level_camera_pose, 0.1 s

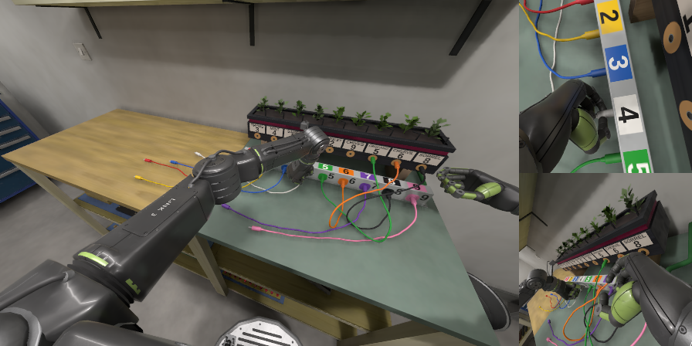R 487 335 326, -97 20 16, 17 1 99, 9, tips 17 30 106, 18 65 108, 6 43 74, -9 40 66, -21 39 59. L 178 475 500, 56 79 25, 83 -55 -9, 0, tips 12 -38 105, 18 -59 107, 7 -45 63, -10 -43 56, -22 -42 51. Base. Camera 504, 0 67 74, 100 0 0
R622584332403520516517501599009t500500500i500500500m500500500r500500500l500500500 L545619375556579525583445491000t500500500i500500500m500500500r500500500l500500500 B500500500

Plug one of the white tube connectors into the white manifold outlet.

Rr500500499l500501500 L545619377556579525583445490000t509477484i506524483
